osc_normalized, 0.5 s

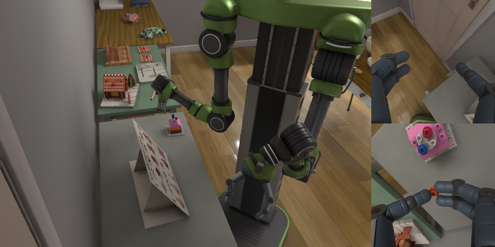R 12 -557 886, -7 -13 -99, 95 30 -10, 4, tips 0 -11 129, 12 10 130, -12 11 130. L 619 149 1157, 71 0 -71, 6 -100 6, 71, tips 0 44 145, 12 -44 146, -12 -44 146. Base. Camera 1172 301 1843, -69 -42 -59, -53 85 0

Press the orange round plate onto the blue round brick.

[-0.119, 0.178, -0.120, 0.096, 0.001, -0.117, 0.96, 0.000, 0.000, 0.000, 0.000, 0.000, 0.000, 0.000, 0.000, 0.000, 0.000, 0.002, 0.000, 0.000, 0.000, 0.000, -0.12, 0.000, 0.000, 0.000, 0.000, 0.000, 0.000, 0.000, 0.000, 0.000, 0.000, 0.000, 0.000]
